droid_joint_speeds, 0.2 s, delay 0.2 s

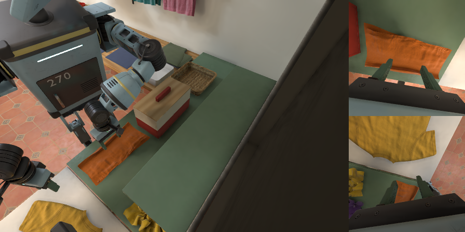R joints 118 58 -112 113 -88 77 -75, 431 -297 185, 0 1 -100, -79 -61 0, 50. L joints 106 6 -111 101 -92 69 -77, 370 -27 108, 0 0 -100, 14 -99 0, 74. Torso joints 486. Base. Camera 872 -122 817, -44 45 -78, 70 71 1

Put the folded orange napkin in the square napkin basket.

[0.00, 0.00, 0.00, 0.00, 0.00, 0.00, 0.00, 0.54, -0.04, -0.01, -0.03, -0.01, -0.05, -0.03, 0.02, 0.30, 0.000, 0.000, 0.000, 0.00]
